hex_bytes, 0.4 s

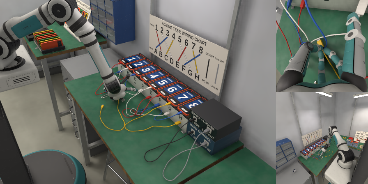R -117 839 1198, 6 73 68, -7 68 -73, 5, tips 0 -8 143, 96 -31 143, 9 8 144, -8 8 144, -89 -29 145. Base. Camera 861, -1 57 82, 100 1 0

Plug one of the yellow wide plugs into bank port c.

7FC75A760800800800FFF80080F8057EB8097FF80080080080C7F6802800800800800800800
